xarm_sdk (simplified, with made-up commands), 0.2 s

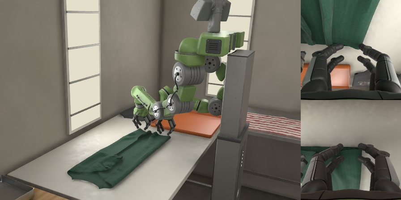R 325 -174 41, -1 -6 -100, -100 0 1, 36, tips 18 -26 147, 18 26 146, -18 26 147, -18 -26 147. L 489 -179 44, 0 -26 -97, 100 0 0, 36, tips 19 26 147, 18 -26 147, -18 -26 146, -18 26 146. Base. Camera -345 1538 779, 40 -87 -28, -90 -42 3
right.set_servo_cartesian([324.5, -173.5, 40.7, 179.7, -3.2, -90.2])
right.set_gripper_position(242)
right.move_thumb(18.5, -26.1, 146.8)
right.move_index(18.4, 25.7, 146.3)
right.move_middle(-18.4, 25.5, 146.6)
right.move_ring(-18.4, -25.9, 146.5)
left.set_servo_cartesian([489.4, -178.7, 44.0, -180.0, 15.1, 90.0])
left.set_gripper_position(244)
left.move_thumb(18.6, 26.2, 146.8)
left.move_index(18.4, -26.0, 146.6)
left.move_middle(-18.4, -26.2, 146.4)
left.move_ring(-18.4, 26.2, 146.5)
base.move(0.0, 0.0, 0.0)

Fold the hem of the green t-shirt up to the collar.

right.set_servo_cartesian([325.1, -173.3, 32.1, 179.9, -3.7, -90.2])
right.set_gripper_position(245)
right.move_thumb(18.4, -26.6, 146.8)
right.move_index(18.4, 26.1, 146.4)
right.move_ring(-18.4, -25.8, 146.2)
left.set_servo_cartesian([485.6, -177.3, 34.3, -180.0, 15.2, 89.8])
left.move_thumb(18.5, 25.8, 146.9)
left.move_index(18.4, -25.6, 146.7)
left.move_middle(-18.4, -26.5, 146.8)
left.move_ring(-18.4, 26.5, 146.5)
base.move(0.1, 0.0, 0.0)
